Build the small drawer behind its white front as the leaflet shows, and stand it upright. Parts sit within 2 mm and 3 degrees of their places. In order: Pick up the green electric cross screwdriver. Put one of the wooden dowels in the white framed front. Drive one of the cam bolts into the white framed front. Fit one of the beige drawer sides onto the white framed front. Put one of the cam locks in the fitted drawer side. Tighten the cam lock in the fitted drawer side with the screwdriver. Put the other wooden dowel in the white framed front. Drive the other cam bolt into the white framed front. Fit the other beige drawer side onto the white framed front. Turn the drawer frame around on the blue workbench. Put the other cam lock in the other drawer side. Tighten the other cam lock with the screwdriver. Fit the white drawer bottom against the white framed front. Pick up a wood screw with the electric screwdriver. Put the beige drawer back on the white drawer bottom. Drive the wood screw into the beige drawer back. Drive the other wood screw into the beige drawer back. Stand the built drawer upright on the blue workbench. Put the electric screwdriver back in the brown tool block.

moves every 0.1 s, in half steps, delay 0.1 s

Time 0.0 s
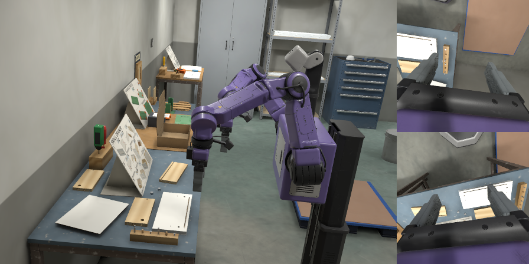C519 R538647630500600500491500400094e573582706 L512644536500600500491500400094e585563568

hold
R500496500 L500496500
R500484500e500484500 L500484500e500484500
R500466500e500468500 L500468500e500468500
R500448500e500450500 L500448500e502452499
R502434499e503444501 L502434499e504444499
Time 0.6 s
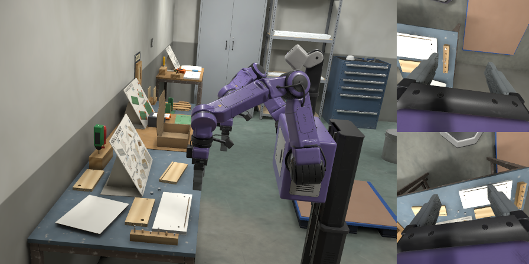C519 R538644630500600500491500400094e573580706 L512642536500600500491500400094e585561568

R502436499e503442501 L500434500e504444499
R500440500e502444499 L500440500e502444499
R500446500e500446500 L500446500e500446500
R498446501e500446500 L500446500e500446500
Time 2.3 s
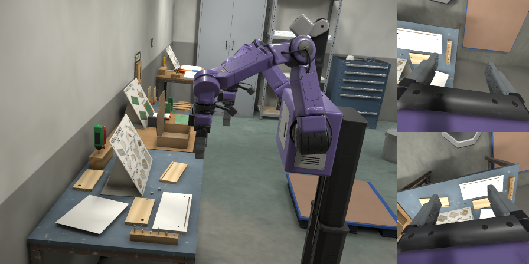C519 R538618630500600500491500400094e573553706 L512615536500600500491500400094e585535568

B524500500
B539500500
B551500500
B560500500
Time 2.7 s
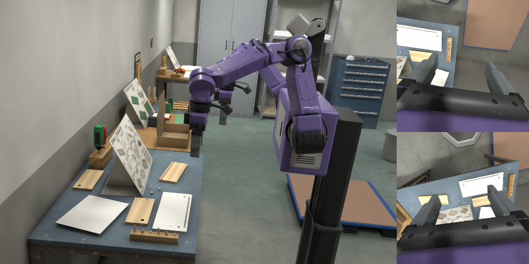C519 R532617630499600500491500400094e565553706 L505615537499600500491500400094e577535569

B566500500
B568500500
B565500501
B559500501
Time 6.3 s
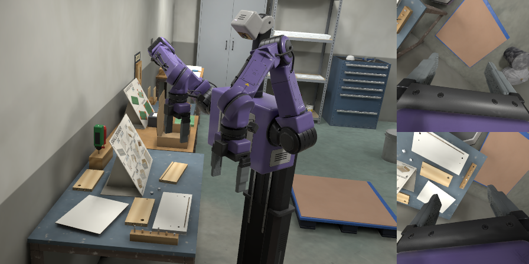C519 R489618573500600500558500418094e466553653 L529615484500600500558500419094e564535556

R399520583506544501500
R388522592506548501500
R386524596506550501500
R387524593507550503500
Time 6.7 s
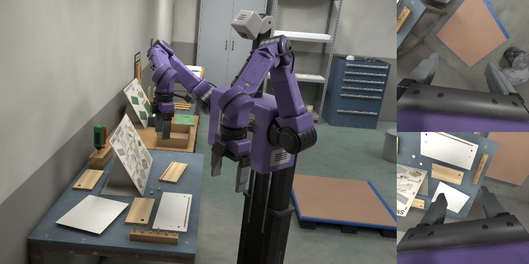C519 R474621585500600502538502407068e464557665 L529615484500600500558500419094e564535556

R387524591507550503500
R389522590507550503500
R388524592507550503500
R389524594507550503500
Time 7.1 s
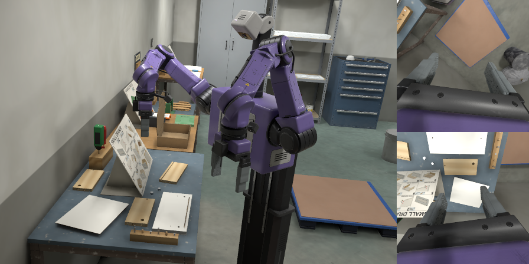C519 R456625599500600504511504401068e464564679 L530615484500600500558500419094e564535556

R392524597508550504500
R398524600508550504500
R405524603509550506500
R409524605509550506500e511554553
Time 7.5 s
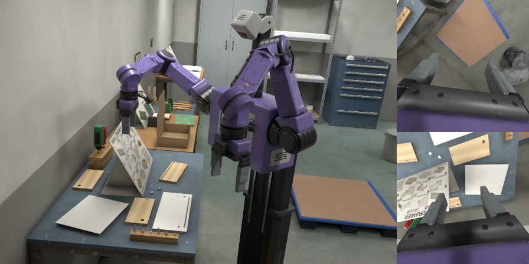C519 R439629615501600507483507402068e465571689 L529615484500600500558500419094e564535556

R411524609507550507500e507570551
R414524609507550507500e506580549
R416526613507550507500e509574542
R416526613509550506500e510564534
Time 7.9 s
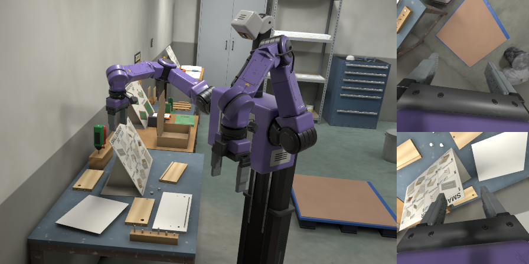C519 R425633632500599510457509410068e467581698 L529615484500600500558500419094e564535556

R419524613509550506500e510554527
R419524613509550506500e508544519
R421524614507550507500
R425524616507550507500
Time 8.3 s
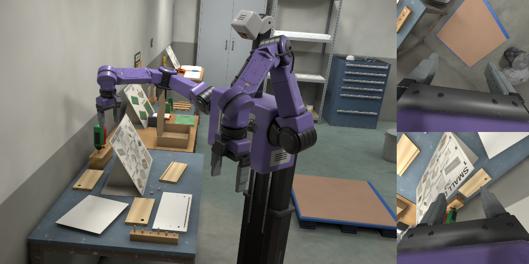C519 R411637650501599514434511426068e468591702 L529615484500600500558500419094e564535556

R432524619507550507500
R436524621508548509500
R442524624507548510500
R448524625508548512500
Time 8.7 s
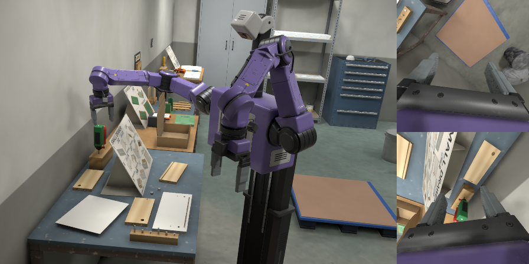C519 R400641669502599517416510447068e470595704 L529615484500600500558500419094e564535556

R452524627508550512500
R453524629509550511500
R453524629509550511500
R453524629509548511500
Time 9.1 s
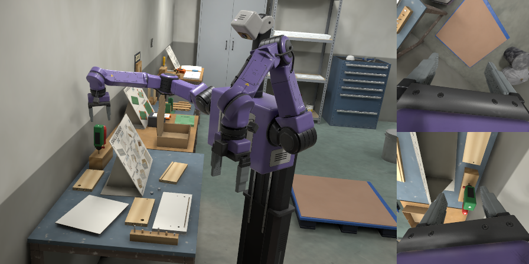C519 R393645689501598519404507473068e471599706 L529615484500600500558500419094e564535556

R453524629508548512500
R455526625507546510500
R464540598505538508500
R476552566504526507500
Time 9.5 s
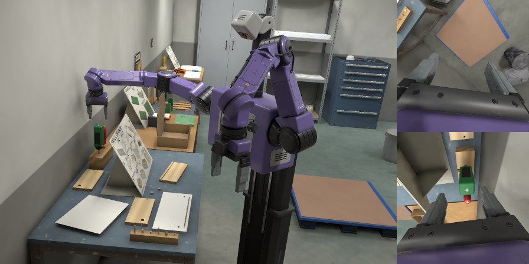C519 R386650709502597523400503499068e469596704 L529615484500600500558500419094e564535556

R486546533
hold
hold
hold
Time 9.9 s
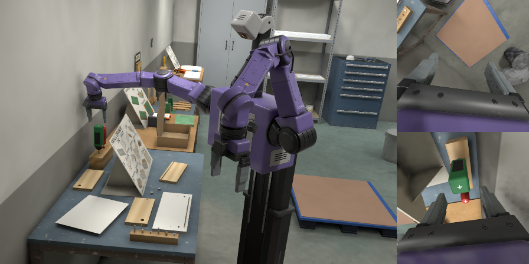C519 R383656715502597524400501507068e466595700 L529615484500600500558500419094e564535556

hold
hold
R503540501499500503500
R507578500
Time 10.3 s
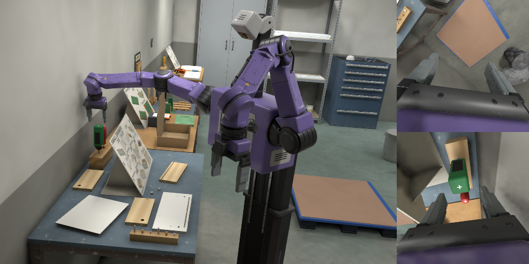C519 R383656715502597524400500507068e466595700 L529615484500600500558500419094e564535556

R511604502
R507602503498500501500
R503590501
R500578500
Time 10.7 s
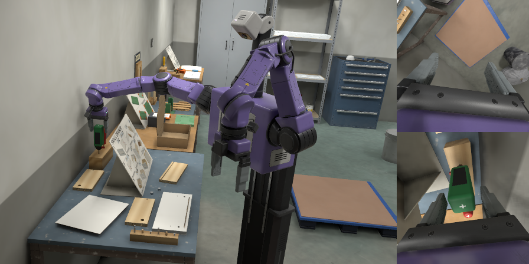C519 R384671716501597524400499507068e466598701 L529615485500600500558500419094e564535556

R502552499
R500528500
R500508500
R500500500498500501460
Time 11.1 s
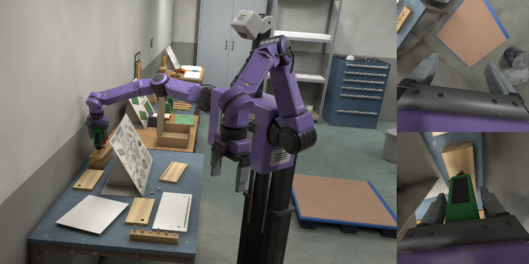C519 R384680716501597523400499507068e463600698 L529615484500600500558500419094e564535556

R500500500500500500460
R500500500500500500460
R500500500500500500490
R500500500500500500490
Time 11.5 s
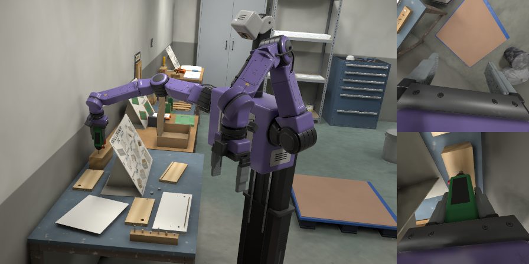C519 R384680716501597523400499507046e463600698 L529615484500600500558500419094e564535556

R500500500500500500490
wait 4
R500470500 L458518499500504500500e494500473
R500440500 L417536497500510500460e482506450
R500412500 L379552498500514500460e462516434
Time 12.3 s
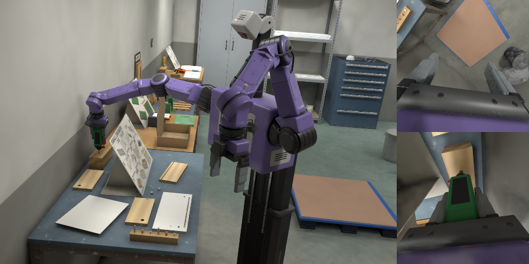C519 R384679716501597523400499507046e463600698 L527616484500600500557500418094e564535556

R501400497 L368556496500514500460e453526428
R501390497 L365556495501514502467e442536433
R501390497 L366556497499514503500e433546438
R502418499 L366556497499516503500e426556446
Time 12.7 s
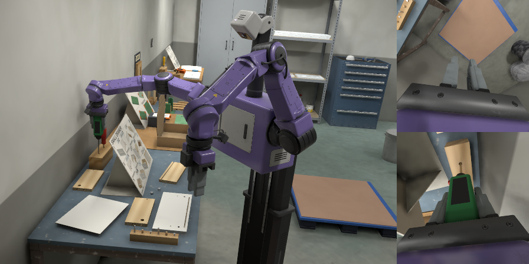C519 R384663716500597523400499507046e467598702 L506625484501600500551500414022e557538544

R502452499 L366558497499516503500e432564440
L365558498499516503500e430572441
L367560501499516503500
L373566511499516503500
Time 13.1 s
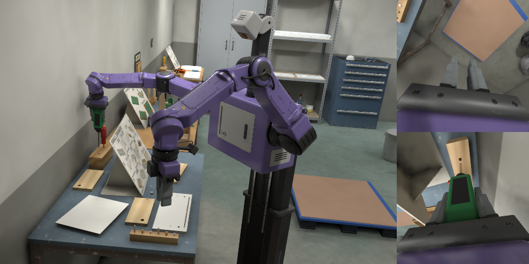C519 R384655716501597523400499507046e468597703 L484634484501600500543500410022e546548535

L383576526498518501500
L398586548498518501500e441586483
L414592566498520501500e452576493
L428596580499520503500e463564495
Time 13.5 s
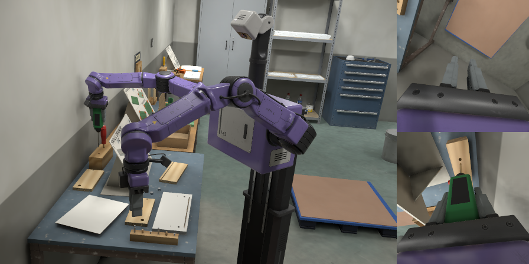C519 R384655716501597523400499507046e468596703 L466646488501600500534500406022e534563529

L441598589499520503500e468558499
L458598597499520503500e476544504
L476596602501520502500e483532504
L504588608501520502500e493508507
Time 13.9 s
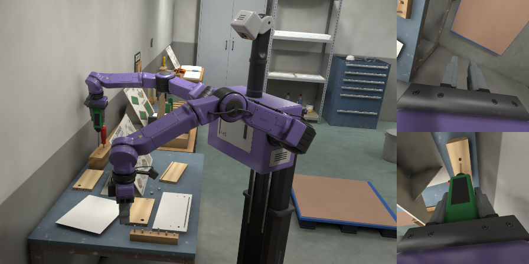C519 R384655716501597523400499507046e468596703 L456662502501600500523499403022e529573529

L527580611501520502500e501490509
L550570613501518502500e509474511
L565562613501516502500e512468511
L572558610500516500500e511470510
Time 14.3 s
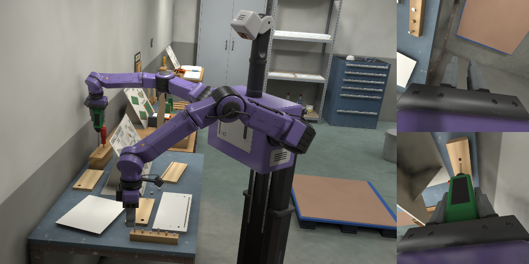C519 R384655716501597523400499507046e468596703 L460675520500600500513500401022e528573530

L577556610500516500500e508478509
L577558610500516500500e503486512
L577558610500516500500e500494514
L577556610502514499500e494502516
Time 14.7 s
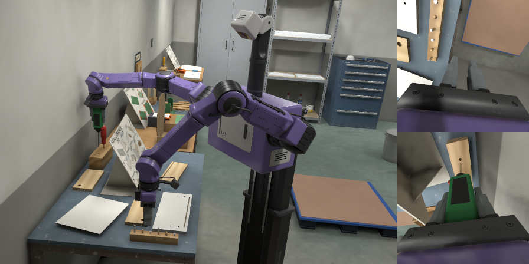C519 R384655716501597523400499507046e468596703 L472685538500600499504499400022e530569532

L575558607502514499500e488512515
L563564588502512499500e482528509
L544568564e479542504
L525552534500506500500e484536498
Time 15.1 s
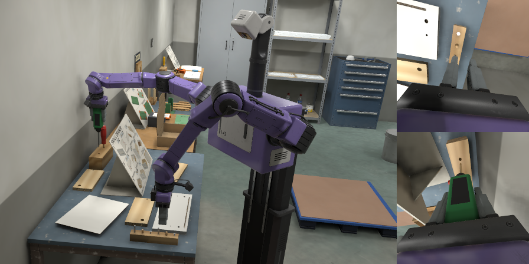C519 R384655716501597523400499507046e468596703 L483695554500600499496499400022e528570535

L513530516
hold
L503502501
hold
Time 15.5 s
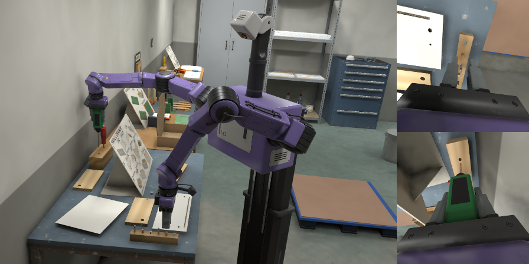C519 R384655716501597523400499507046e468596703 L486700557500600500495500400022e526575535

hold
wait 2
L501500497
R503496498
hold
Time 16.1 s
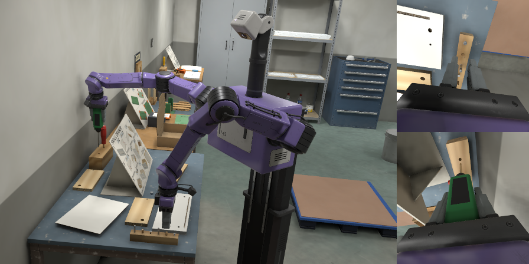C519 R384655716501597523400499507046e468596703 L486700557500600500495500400022e526575535

hold
R501496497
L502498499
hold
L503512498501500502500
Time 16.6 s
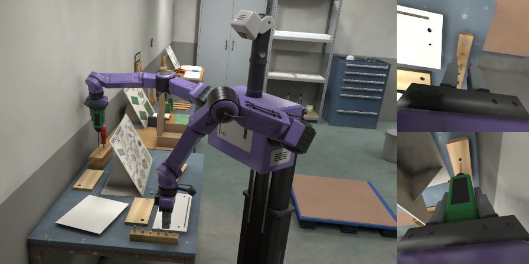C519 R384655716501597523400499507046e468596703 L486700557500600500495500400022e526575535

L504534499e491530489
L504552499503500501500e488546482
L503556501e487554477
L502544499e491546482
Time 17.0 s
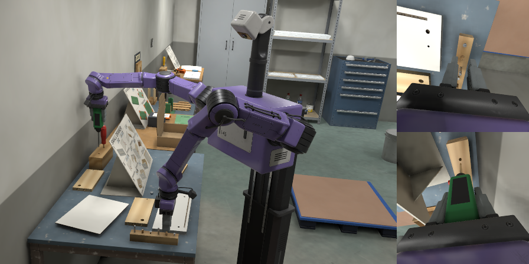C519 R384655716501597523400499507046e468596703 L486704557500600500495500400022e525578534

L502526499e495528489
L502510499e499508496
Le500502500
L502500499500498500478
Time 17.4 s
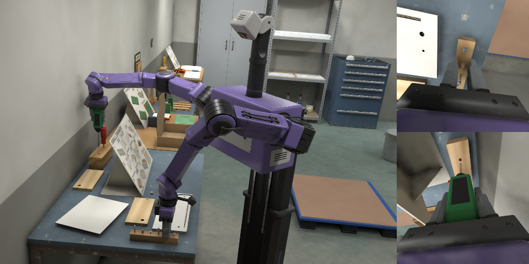C519 R384655715501597523400499507046e468596703 L486710557500600501495501400022e524584531

L502500499
hold
hold
hold
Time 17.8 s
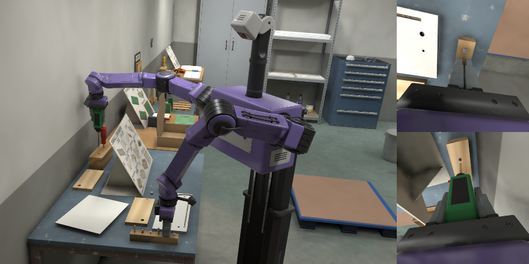C519 R384655716501597523400499507046e468597703 L486710557500600501495501400006e524584531

hold
hold
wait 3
R515472461 L503482501e507488488
R532448424 L503464501e513478477
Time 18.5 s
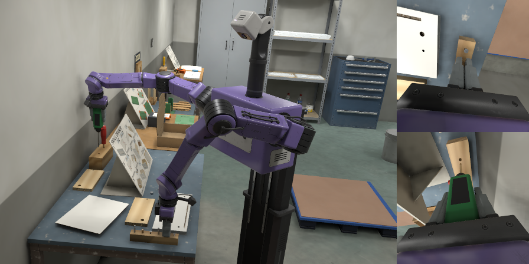C519 R384655716501597523400499507046e468597703 L486710557500600501495501400006e524584531

R543426390 L503444501e519466474
R550418379 L502434499e522458476
R550418376 L502418499e529446479
R549420377 L499402498e536436479
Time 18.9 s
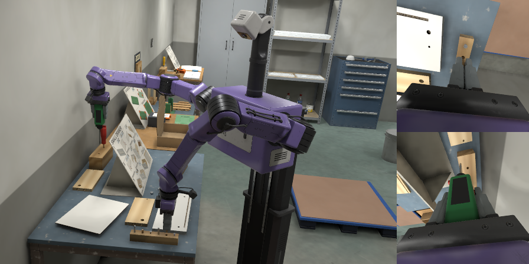C519 R390644699500597523400499507046e471600706 L486701557500600501495501400006e526579528

R547420378 L500390500e543428479
R549420377e488466486 L500392500500500500500e543428489
R550418376e484456479 L503422501
R550420376 L503456501
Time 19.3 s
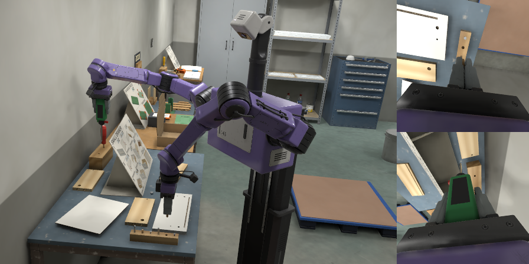C519 R398632680500597523400499507046e471597705 L486684557499600501495501400006e532568525

R549420377 L502486499
R546420377
R548420376
R550418376
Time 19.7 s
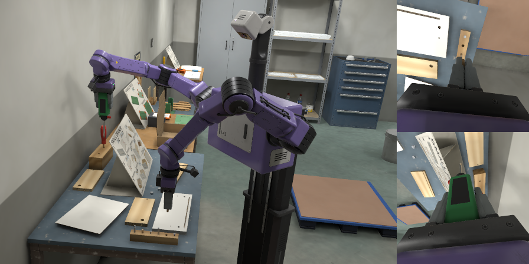C519 R405620661501597523400499507046e468588701 L486681557500600501495501400006e535565525

R550418376
R547422383
R535444415
hold
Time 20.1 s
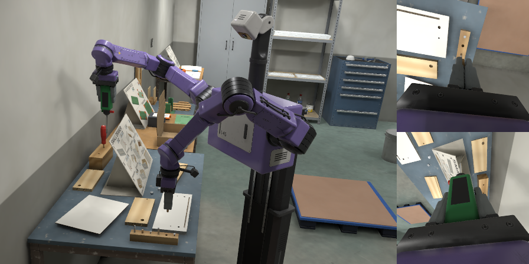C519 R413607641501597524400499507046e464577692 L486681557500600501495501400006e535565525

R508490483
hold
hold
hold
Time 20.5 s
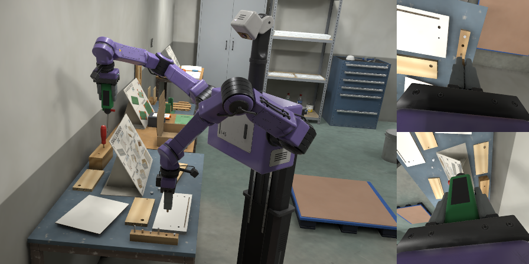C519 R414605638501597523400499507046e464574689 L486681557500600501495501400006e535565525

B500500497
R502496499 B500500487
B500500471
R502498506 L501498504 B500500455
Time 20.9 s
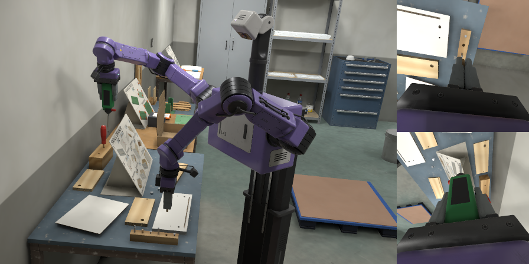C519 R415605640501597523400499509046e464574690 L485681558500600501493501400006e534565525

B500500441
R503498508 L500498507500502500500 B500500431
B500500424
R503496501 B500500421
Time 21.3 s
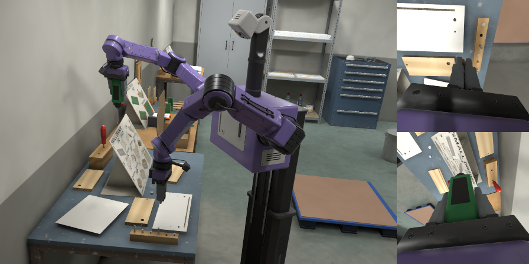C519 R421605666505597523403499525046e477574705 L477681574500600501477501403006e521565532

R502496499501502502500 B500500420
B500500423
B500500429
R502496499500500500500 B500500439
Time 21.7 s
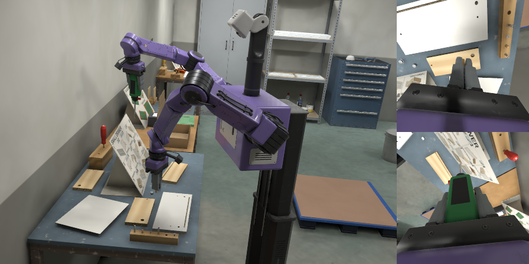C519 R437605697510597521411499546046e499574722 L471681595500600501456501410006e505565544

L501500497 B500500452
R501496494 B500500467
R500496493 B500500483
R497498492 L501500494
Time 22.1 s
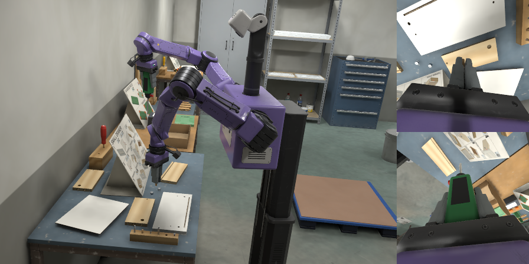C519 R448605713512597520418499557046e516574731 L470681607500600501445501416006e496565554

R497498492 L501500494
hold
hold
hold
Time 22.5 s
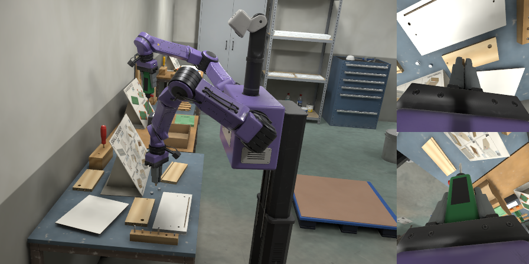C519 R448605712512597520418499557046e517574732 L470681607500600501445501416006e496565554

L529516529500506500500
L553532556500512500500
L578546583500518500500e503522584
L585550590498520501500e497536579
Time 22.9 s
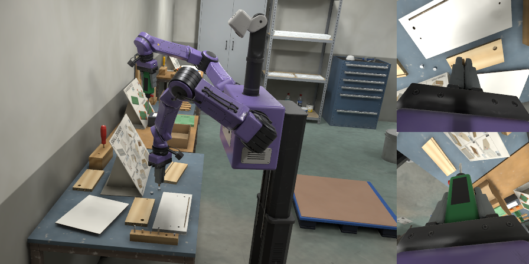C519 R448605712512597520418499557046e517574732 L475684611500600501442501418006e496566558

L589550592498522501500e487556561
L588550591500522500500e480572549
L585550590501520502500e479586545
L583550587501518502500e481592541
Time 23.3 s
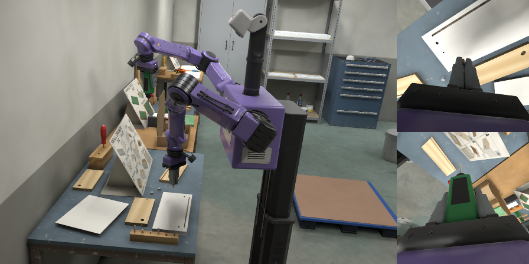C519 R448605713512597520418499557046e517574732 L489692626500600499433500426006e494573569

L566558571501516502500e482600531
L547560550e484600520
L525548527e489572509
L512528511e495540503
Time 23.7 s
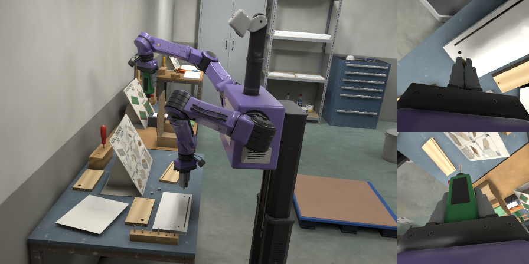C519 R448605713512597520418499557046e517574732 L499701638500600499427500432006e491589575

hold
hold
hold
hold
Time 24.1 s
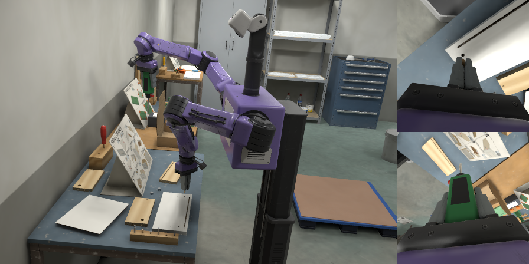C519 R448605712512597520418499557046e517574732 L500704638500600500427500432006e491594575

L502508499500502500500e497512495
L501518497e495524492
L502526496e493534490
L501526497e495534492
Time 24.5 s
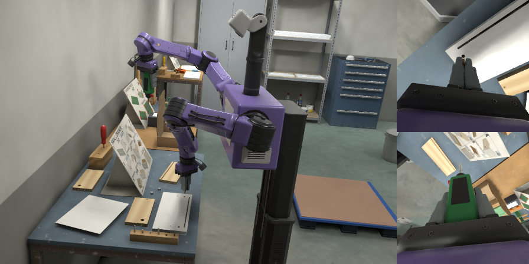C519 R448605712512597520418499557046e517574732 L500705638500600500426500433006e490595575

L501518497e497526495
L502510499e499512498
hold
hold
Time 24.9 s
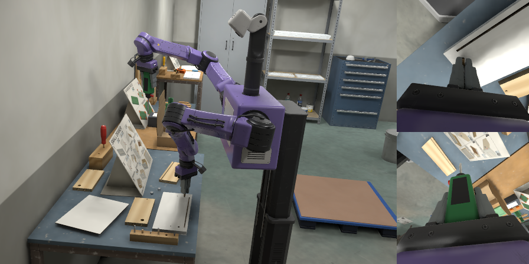C519 R448605712512597520418499557046e517574732 L500708638500600500426500433006e490600574

hold
L500502500
L499506498e495516489
L499508498e495526484
L501508497e495528484
L500508500e497522488
